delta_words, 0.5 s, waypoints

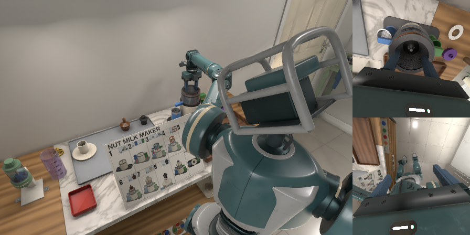R 531 315 528, 0 100 0, 75 0 -66, 110. L 90 652 1110, 0 100 0, 86 0 50, 57. Base. Camera 1734, 0 62 79, 100 0 0

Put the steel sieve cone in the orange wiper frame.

R right 0 L down 11 tipaway 0 open 3 B500500500
